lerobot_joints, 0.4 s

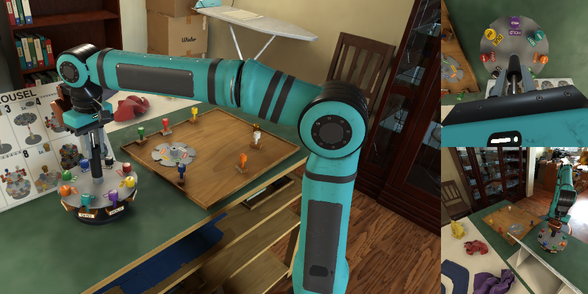R joints -31 2 92 0 86 15, 593 320 1008, 0 0 -100, -27 96 0, 27. Camera -179 600 1523, 62 -58 -53, -65 -76 7
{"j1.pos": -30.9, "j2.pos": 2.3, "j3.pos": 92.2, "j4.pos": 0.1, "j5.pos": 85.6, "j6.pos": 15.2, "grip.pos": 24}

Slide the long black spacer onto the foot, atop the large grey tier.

{"j1.pos": -30.9, "j2.pos": 2.3, "j3.pos": 92.3, "j4.pos": 0.1, "j5.pos": 85.5, "j6.pos": 14.6, "grip.pos": 38}
